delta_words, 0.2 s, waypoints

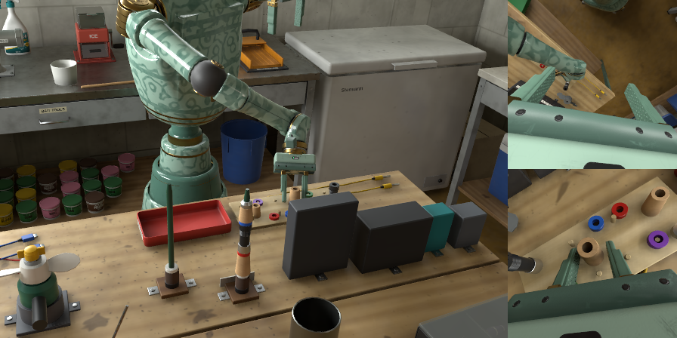R 152 799 1228, 1 71 -71, -100 0 -1, 42. L 107 397 1470, 0 100 0, 63 0 78, 110. Base. Camera 827, 3 50 86, 100 -5 0

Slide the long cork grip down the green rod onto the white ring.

R right 1 tipaway 0 L right 0 B500500500
